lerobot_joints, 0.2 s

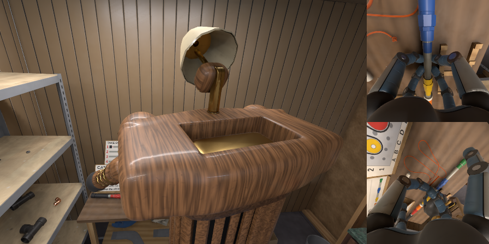R joints 20 85 -116 87 86 -65 -83, 684 -29 221, -1 -1 -100, -88 47 1, 0, tips 0 -8 165, 115 0 177, 0 7 166, -116 0 177. L joints 44 52 -112 89 50 -72 84, 587 141 24, 0 0 -100, -90 -43 0, 29, tips 0 24 179, 24 -1 178, 1 -24 178, -25 0 178. Torso joints 622. Base. Camera -453 298 1127, 86 -33 -39, -33 -94 5
{"right_j1.pos": 20.1, "right_j2.pos": 84.7, "right_j3.pos": -115.8, "right_j4.pos": 86.9, "right_j5.pos": 85.8, "right_j6.pos": -64.6, "right_j7.pos": -82.8, "right_grip.pos": 0, "right_thumb_x.pos": 0.0, "right_thumb_y.pos": -7.9, "right_thumb_z.pos": 165.2, "right_index_x.pos": 115.4, "right_index_y.pos": 0.0, "right_index_z.pos": 177.2, "right_middle_x.pos": 0.1, "right_middle_y.pos": 6.9, "right_middle_z.pos": 165.5, "right_ring_x.pos": -115.5, "right_ring_y.pos": -0.2, "right_ring_z.pos": 177.1, "left_j1.pos": 44.1, "left_j2.pos": 52.1, "left_j3.pos": -111.9, "left_j4.pos": 88.6, "left_j5.pos": 49.9, "left_j6.pos": -71.8, "left_j7.pos": 84.1, "left_grip.pos": 15, "left_thumb_x.pos": 0.0, "left_thumb_y.pos": 24.0, "left_thumb_z.pos": 178.7, "left_index_x.pos": 24.3, "left_index_y.pos": -1.3, "left_index_z.pos": 178.4, "left_middle_x.pos": 0.8, "left_middle_y.pos": -24.3, "left_middle_z.pos": 178.4, "left_ring_x.pos": -25.0, "left_ring_y.pos": -0.1, "left_ring_z.pos": 177.9, "t1.pos": 621.9, "forward.pos": 0.0, "left.pos": 0.0, "turn_left.pos": 0.0}

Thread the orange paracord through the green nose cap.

{"right_j1.pos": 19.5, "right_j2.pos": 82.8, "right_j3.pos": -117.0, "right_j4.pos": 87.5, "right_j5.pos": 83.0, "right_j6.pos": -63.6, "right_j7.pos": -77.8, "right_grip.pos": 0, "right_thumb_x.pos": 0.0, "right_thumb_y.pos": -1.4, "right_thumb_z.pos": 160.0, "right_index_x.pos": 115.2, "right_index_y.pos": 0.0, "right_index_z.pos": 177.3, "right_middle_x.pos": 0.0, "right_middle_y.pos": -2.0, "right_middle_z.pos": 159.2, "right_ring_x.pos": -115.7, "right_ring_y.pos": -0.2, "right_ring_z.pos": 177.0, "left_j1.pos": 44.0, "left_j2.pos": 52.1, "left_j3.pos": -111.9, "left_j4.pos": 88.7, "left_j5.pos": 49.9, "left_j6.pos": -71.9, "left_j7.pos": 84.2, "left_grip.pos": 7, "left_thumb_x.pos": 1.0, "left_thumb_y.pos": 14.0, "left_thumb_z.pos": 173.7, "left_index_x.pos": 12.6, "left_index_y.pos": 6.7, "left_index_z.pos": 172.9, "left_middle_x.pos": -6.5, "left_middle_y.pos": -13.0, "left_middle_z.pos": 172.6, "left_ring_x.pos": -12.0, "left_ring_y.pos": -6.2, "left_ring_z.pos": 171.0, "t1.pos": 621.9, "forward.pos": -0.1, "left.pos": -0.1, "turn_left.pos": 0.0}
